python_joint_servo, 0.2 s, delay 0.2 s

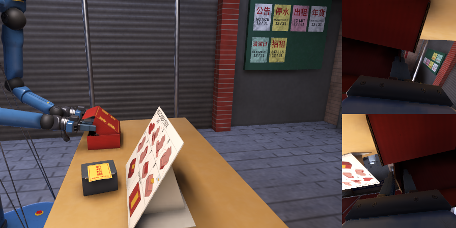R joints -34 -16 87 -100 -37 113, 487 -98 117, 99 -5 -16, 6 100 5, 26. L joints -30 -17 87 -105 -33 116, 487 118 115, 99 4 -15, -4 100 -5, 2. Torso joints 766. Base. Camera 637 -1332 502, 19 95 -26, 98 -19 1
right.servo_j([-0.599, -0.273, 1.511, -1.752, -0.650, 1.968])
right.gripper.move(0.026)
left.servo_j([-0.516, -0.299, 1.522, -1.840, -0.568, 2.030])
left.gripper.move(0.002)
torso.move(0.766)
base.move(0.000, 0.000, 0.000)

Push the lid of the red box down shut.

right.servo_j([-0.620, -0.298, 1.540, -1.726, -0.667, 1.948])
left.servo_j([-0.515, -0.299, 1.524, -1.829, -0.565, 2.023])
left.gripper.move(0.000)
